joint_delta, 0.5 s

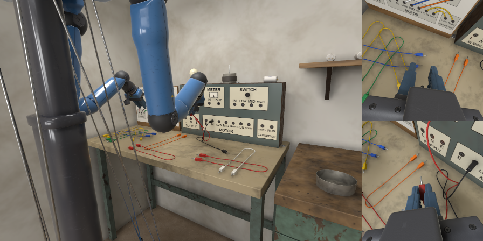R joints -8 -1 117 26 -83 -36, 505 -55 183, 43 51 -75, 76 -65 0, 12. L joints 1 -18 138 -7 -79 9, 443 250 212, 66 14 -74, 20 -98 0, 26. Torso joints 742. Base. Camera -366 -645 373, 78 59 -22, 59 -80 -5

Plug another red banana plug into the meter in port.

R410528545249518849488 L501500499501500500500 B500500500
